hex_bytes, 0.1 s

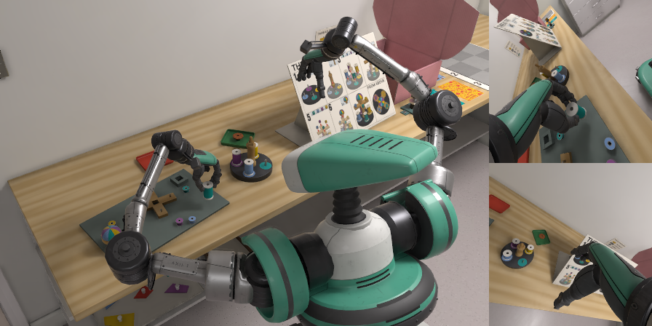R 193 637 1211, 0 100 0, -42 0 91, 96, tips 15 -12 123, 21 106 124, 4 106 125, -13 107 122, -28 104 102. L -115 867 1033, 0 100 -1, -78 0 -63, 22, tips 15 -28 124, 24 -64 126, 6 -64 125, -10 -40 60, -21 -39 54. Base. Camera 960, 0 61 80, 100 1 0

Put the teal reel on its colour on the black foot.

8008008008008008000008008008008008008008008008008008008008008008007E56FC78A80A7F7801ED68008008008008008008008008008017FB7EF7FD7F37EF800800800
